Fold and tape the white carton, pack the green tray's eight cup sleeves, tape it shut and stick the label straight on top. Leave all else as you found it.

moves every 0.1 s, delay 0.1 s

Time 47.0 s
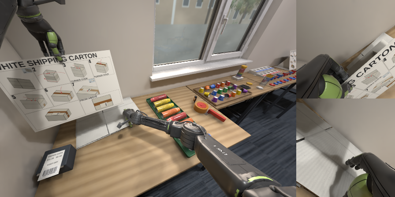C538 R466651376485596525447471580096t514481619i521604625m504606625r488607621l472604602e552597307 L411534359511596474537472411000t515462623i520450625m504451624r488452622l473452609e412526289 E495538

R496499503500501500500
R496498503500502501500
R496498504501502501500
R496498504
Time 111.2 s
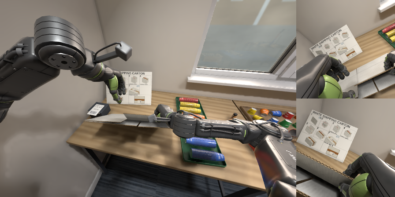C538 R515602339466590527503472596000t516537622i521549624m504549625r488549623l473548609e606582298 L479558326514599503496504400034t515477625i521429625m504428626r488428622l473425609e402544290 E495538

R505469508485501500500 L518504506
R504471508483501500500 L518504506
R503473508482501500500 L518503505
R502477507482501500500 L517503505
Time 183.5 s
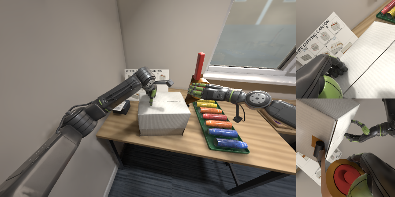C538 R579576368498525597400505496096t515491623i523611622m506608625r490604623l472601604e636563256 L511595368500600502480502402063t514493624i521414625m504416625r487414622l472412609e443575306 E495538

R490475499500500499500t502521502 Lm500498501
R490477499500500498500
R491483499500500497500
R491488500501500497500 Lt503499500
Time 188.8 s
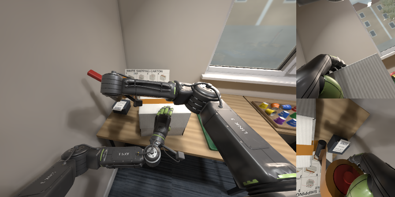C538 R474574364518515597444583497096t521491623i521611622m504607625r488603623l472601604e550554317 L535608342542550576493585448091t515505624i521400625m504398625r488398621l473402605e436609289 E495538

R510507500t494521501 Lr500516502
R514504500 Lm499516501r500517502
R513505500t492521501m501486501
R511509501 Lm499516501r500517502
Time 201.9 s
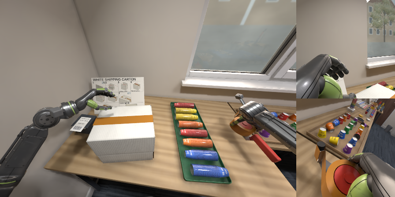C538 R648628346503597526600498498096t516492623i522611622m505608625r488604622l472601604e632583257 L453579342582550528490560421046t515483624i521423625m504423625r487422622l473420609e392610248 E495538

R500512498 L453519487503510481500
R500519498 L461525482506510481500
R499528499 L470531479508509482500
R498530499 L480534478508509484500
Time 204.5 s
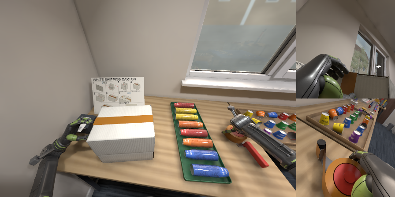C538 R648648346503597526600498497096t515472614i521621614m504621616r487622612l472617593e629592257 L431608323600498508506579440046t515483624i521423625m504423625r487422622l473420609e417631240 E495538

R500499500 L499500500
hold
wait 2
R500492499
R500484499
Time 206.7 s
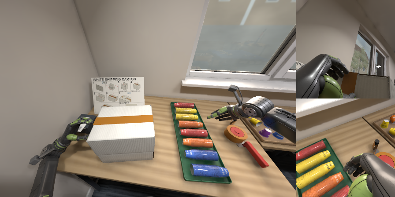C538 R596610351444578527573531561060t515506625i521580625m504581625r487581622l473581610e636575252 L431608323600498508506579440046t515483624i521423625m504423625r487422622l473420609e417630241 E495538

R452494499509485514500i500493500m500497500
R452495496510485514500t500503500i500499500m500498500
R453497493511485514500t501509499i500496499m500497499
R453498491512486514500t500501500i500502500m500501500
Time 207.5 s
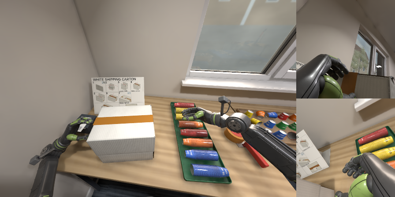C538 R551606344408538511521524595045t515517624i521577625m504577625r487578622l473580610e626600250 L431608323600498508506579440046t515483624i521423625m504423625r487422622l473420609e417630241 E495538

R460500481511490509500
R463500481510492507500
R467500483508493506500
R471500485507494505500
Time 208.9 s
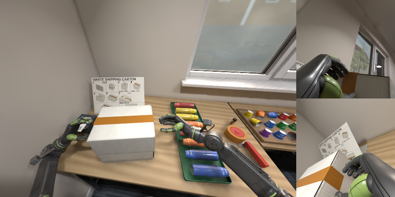C538 R523607331402520499499502600045t515517625i521577625m504577625r487578622l473580610e616614248 L431608323600498508506579440046t515483624i521423625m504423625r487422622l473420609e417630241 E495538

hold
hold
R489506502500499500500 L502503498500499500500
R479511504500498500500 L504507498
R481509503 L507507499500499500500
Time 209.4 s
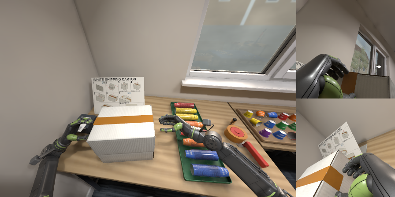C538 R521608331402520498498502600045t515517625i521577625m504577625r487578622l473580610e614616249 L431609323600498508507579440046t515483624i521423625m504423625r487422622l473420609e417631241 E495538

R488505500 L509504500
R492503498 L509502500
R493501498 L508501499
R495500499 L506500499
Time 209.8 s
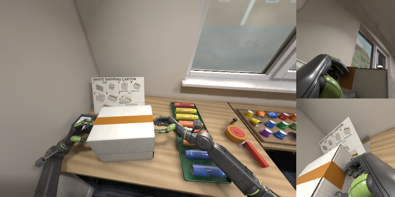C538 R515611332402520497497502600045t515517624i521577625m504577625r487578622l473580610e608621251 L435611323600498509507579440046t515483624i521423625m504423625r487422622l473420609e420632239 E495538

R495500499 L506500500
R495501498 Lt501502501
hold
Rt501499500
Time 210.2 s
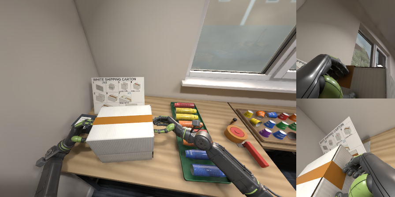C538 R515611332402520497497502600046t514517624i521577625m504577625r487578622l473580610e608621251 L435611323600499509506579440045t515482624i521423625m504423625r487422622l473420609e420632240 E495538

hold
R495500498 L506499500t500503501
R496498498t502499500 L505496500
R496494498t502499501i501500500 L505493500t500503501
R496488498497500500500 L505488500497499499500
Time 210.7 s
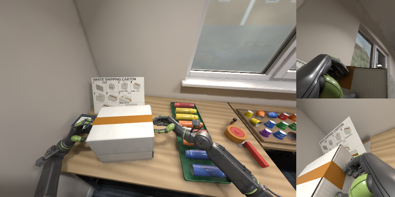C538 R515610332402521497497502600046t514517624i521577625m504577625r487578622l473580610e608621251 L435610324600499509506579440049t514487625i521423625m504423625r487422622l473420609e420632240 E495538

R497484499494500500500 L505483500494499499500
R498482501490501500500t503499501 L506480502490500498500t502496500
R499481502486501499500 L507480504486500498500t502491499i500503500m500501500
R500484505483501499500i499500500 L508483506483500498500t502482497i500508499m500504499
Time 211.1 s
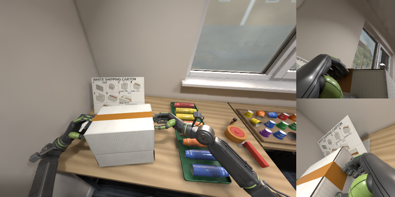C538 R515603333402521493497516599046t514517625i522577625m504577625r487578622l473580610e607620257 L435603325600500509506569428050t514488625i521423625m504423625r487422622l473420609e416631236 E495538

R501489507482501499500t503499500 L510487508482500497500t503473495i500513498m500507499
R502493507482501499500 L511491511482499498500t501500500i500497500m500499500
R503494508482501499500 L512492512482499498500t500510502i500492501m500496501
R504495508482500499500 L513494512482500498500t499518503
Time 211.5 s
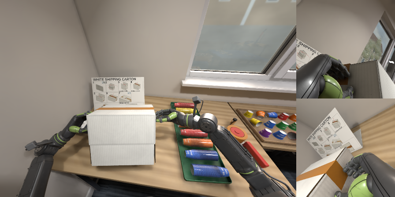C538 R517600337403520490499539592046t516517624i520579625m504577625r487578622l473580610e607617264 L437599329600500509508551414031t515473622i521428625m504426624r487422622l473420609e412629234 E495538

R505497509482500499500t501498500i501498500 L514496513482501498500t501512502
R506500510482500499500i501499500 L514497514482500499500t502506501
R507502511481501499500 L514499515481500499500
R508503511482501498500 L514502515482500499500t502500500
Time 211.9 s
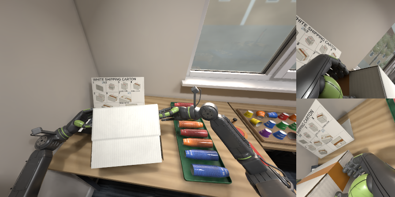C538 R521599342403518485500563578046t515516624i521577625m504577625r487578622l473580610e607612273 L441598335600500508507525404051t513490625i521423625m504424625r487422622l473420609e405624235 E495538

R508505511482501498500 L514503515482500499500t503498500
R508507512482501499500t502498501i500501500 L513505515481501499500t503496500
R507508511482501499500 L513507514481501499500t504495500m500498501
R507510510482501499500 L513510514482500500500t503494500
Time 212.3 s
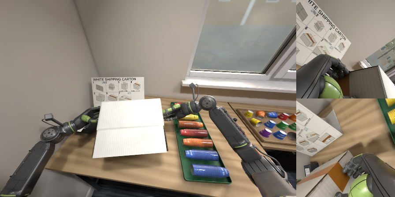C538 R526603348403514482502584555047t515515624i521577625m504577625r487578622l473580610e605608281 L446601343600500506506494400051t514489625i521423625m504422625r487422622l473420609e396616241 E495538

R507512510482501499500 L513511513482500500500t503494500
R505514509482500499500 L512512512482500499500t503494500
R504515508482500499500t502499500 L511514511482500500500t503495500
R502517507482501499500 L510517510481500500500t503496500m500501500
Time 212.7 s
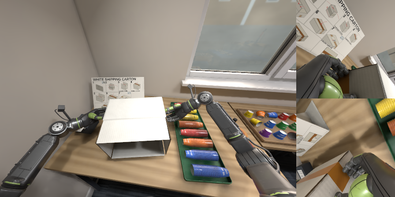C538 R530609353403510479503595530046t515516625i521578625m504577625r487578622l473580610e602605286 L450607349600501505505468405047t516484624i521423625m504421626r487422622l473420609e393611247 E495538

R500519505482500499500i499499500 L510519509482500500500
R499526503485500499500 L509526506484500500500t502498500
R497532502488500499500t501498501 L508532504487500500500t501499500
R496528500490500499500 L507528502490500500500
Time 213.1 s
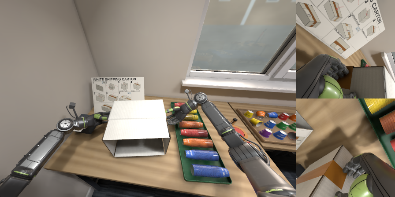C538 R532619355403506478504599510045t515517624i521577625m504577625r487578622l473580610e599605290 L451617352600501504504449414044t516481624i521423625m504422626r487422622l473420609e394610252 E495538

R496520499492500499500 L506520500492500501500m500501499
R495514498495500499500t502498500i501500500 L506514499494500501500t502501500
R495510498 L506510499t501502501
R495506498499499500500t502497500 L506506499
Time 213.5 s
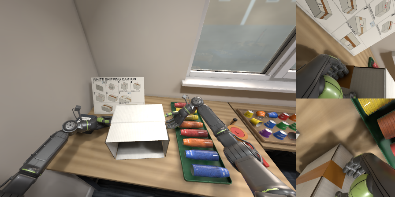C538 R532628356402504478504600499045t515517624i521577625m504577625r487578622l473580610e595606291 L451626352600502504504440420044t516481624i521423625m504423625r487422622l473420609e396611254 E495538

R495503498 L506504499499499500500t500502501
Lt499501501m500500501
R495500498500500499500
Lt498499500
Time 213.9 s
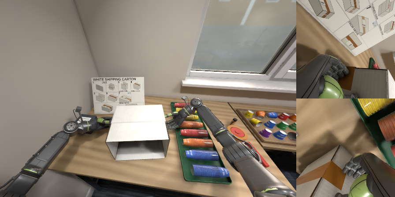C538 R532629356403503478504600498048t514514624i521577625m504577625r487578622l473580610e594607291 L451627353600501504504439421049t517486625i521423625m504423625r487422622l473420609e396612254 E495538

Rt503501501 L507500498500500501500t498497500
R496498498t502502500 L506500498
R501498498t501507500i500497500m500498500 L501500498t498496499
R506498498501499499500t501503500i500501500m501500500 L495500498t497495499
R510499498505500499500 L491499497503500501500
R511498497511500499500i500502500m500501500 L489498496507500501500t500501500
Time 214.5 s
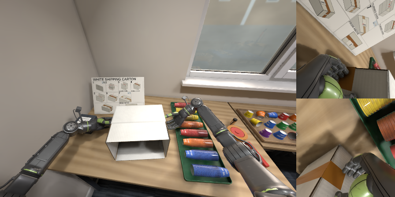C538 R534629356403504477504600500044t515518624i521576625m504577625r487578622l473580610e596607290 L450627352600501504504440420045t514482624i521423625m504423626r487422622l473420609e396612253 E495538

R509496494521499499500 L492497494513500501500
R506495491531498499500t500499500 L495496492520500500500
R503494489539498499500 L499496490525501500500
R502494488543498500500 L500496489527501501500
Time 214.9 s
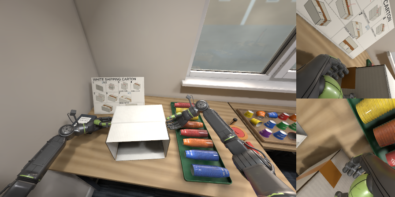C538 R536629354403512478505595529045t515517625i521577625m504577625r487578622l473580610e602609282 L447627350600502504504456410046t515483624i521423625m504423626r487422622l473420609e398615249 E495538

R501494488545497500500 L501496488528500501500
R500493488546497499500 L501497488529501501500
R499493487546498499500 L502497489529501501500
R498494487545498500500 L503497489528501500500
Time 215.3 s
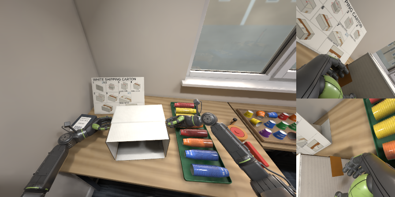C538 R537626349405528489503548588046t515516624i521577625m504577625r487578622l473580610e609617259 L447625345600502503503502400046t515484624i521423625m504423626r487422622l473420609e410626244 E495538

R496496489540498500500 L505497490526501500500
R494497490535498500500 L507497492522500501500
R491497493525498500500 L509497494515500501500
R489498495515499500500 L510498496509501500500
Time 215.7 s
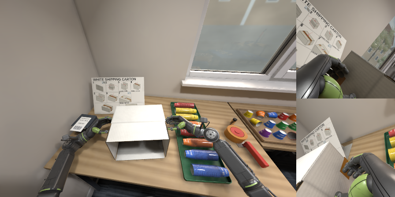C538 R535625345405531503500492600046t515516624i521577625m504577625r487578622l473580610e602625247 L450624342600502503502537407046t515484624i521423625m504423626r487422622l473420609e419630245 E495538

R490499497507500500500 L510499498505501500500
R491499498 L510499499
R492500499 L509499498
R492501498
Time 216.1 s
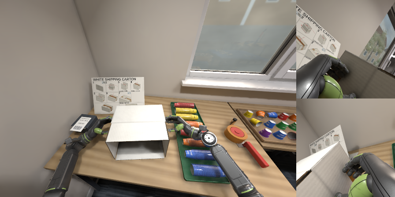C538 R532625344405531506500483599048t514514624i521577625m504577625r487578622l473580610e600627246 L452624341600502504503543410046t515484624i521422625m504422625r487422622l473420609e421631246 E495538

R491501498t501503500
Li500501501
R492501498t502504500 L509500498
Lt501500500
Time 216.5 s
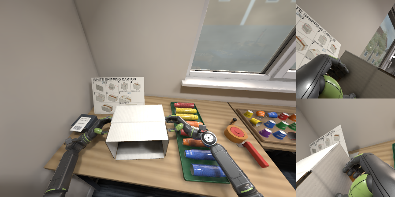C538 R532624344405531505500483599048t514514624i521577625m504577625r487578622l473580610e600627246 L452624341600501505504543410047t515484624i521422625m504422625r487422622l473420609e421631246 E495538

Rt502505500i500500501
Rt503505500 L509500497
R493498498 L508497497
R494495498i501500500 L507494497499503501500
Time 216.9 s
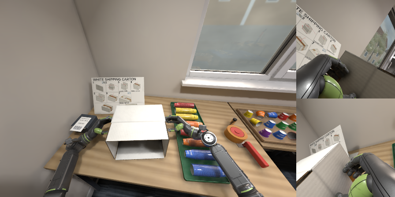C538 R532624344405531506500483599047t513515624i520578626m504577625r487578622l473580610e601627246 L452623341600501505504543410047t515484624i521422626m504422625r487422622l473420609e421631245 E495538

R494489499497499501500 L507489498497502501500i500502500
R494485500494499500500t504505500i502499500 L507486500494502501500m501500500
R494484502489500500500t505505500 L507485502489503501500
R494484504485500500500 L506484504485503501500
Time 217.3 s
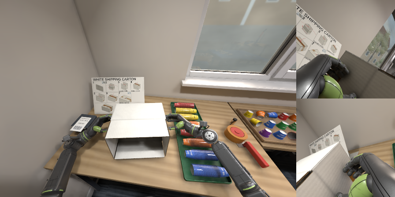C538 R532619345405531503500492600047t513516624i521578625m504577625r487578622l473580610e604624250 L452618342600501504504535406046t515484624i521423625m504423625r487422622l473420609e417630244 E495538

R494486506483500500500t506505500 L506486506483502501500
R495489508482500500500i501498500 L507490508482502501500i501501500
R495492510481500500500t505503501 L506492510482503500500
R494493511481500500500 L506493511481503500500m499500500
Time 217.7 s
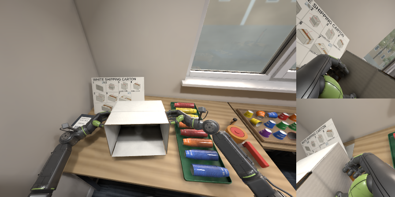C538 R532615349405531495501518598045t514517624i521578625m504577625r487578622l473580610e607619260 L452614347600501503503509400046t515484624i521423625m505423625r487422622l473420609e409625246 E495538

R494495512481500500500 L506495512481502501500
R495496512481500499500 L506496512482502501500m499500500
R495498513481500499500t506503500 L506498513482503500500t499500500
R494500514481501500500 L506499514481503500500i500501501
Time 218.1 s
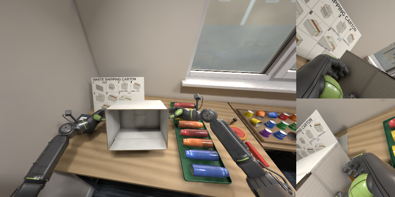C538 R532614355405530487502544590045t514517625i521577625m504577625r487578622l473580610e606614271 L451612353600502502502482402046t515484624i522423625m504423625r487422622l473420609e402618252 E495538

R494501514481501500500t506502499 L505501515481502500500
R494502514481501500500 L506502514482502500500
R495503513481501500500i500498500 L506504514482503500500i499502500
R495505513481500500500 L506505514481503500500i499503500
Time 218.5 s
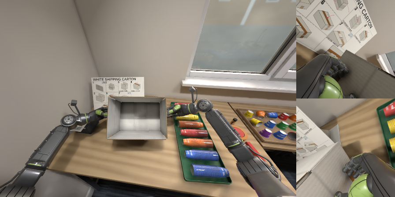C538 R531615360405526482503564577046t515517624i521578625m504577625r487578622l473580610e603611279 L451613359600502502502459409047t515484624i521421626m504423625r487422622l473420609e400613258 E495538

R495507513481500500500 L506507514481502500500
R494508512482501500500t504502500 L506508513482502501500i500503500
R494510512482501499500 L506509512482503500500i500503500
R494511511481500500500 L506510511481502500500
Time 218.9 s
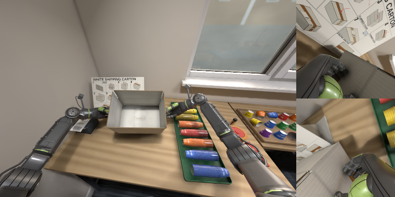C538 R531619367405519476504584554046t516516624i521577625m504577625r487578622l473580610e595606291 L450618367600502500501433426047t515484624i520421626m504423625r487422622l473420609e402605271 E495538

R495512509481500500500t504502500 L507512511481502500500i501504499
R495514508482500500500 L507513509482502500500
R495517506484500500500t503502500 L507516506485502500500i501504500
R495519503487500499500 L506519504488502499500
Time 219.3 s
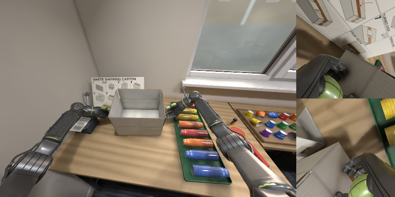C538 R531625371405513472503594533046t516516624i521577625m504577625r487578622l473580610e589602298 L450624371600502499501417444046t515484624i521422625m504423625r487422622l473420609e406601279 E495538

R495518501489500499500 L507517502490501499500
R495514501492500500500 L507514500492501500500
R495510500495500500500 L507510499495502500500
R495508499496500499500 L507507499497501499500i499503500
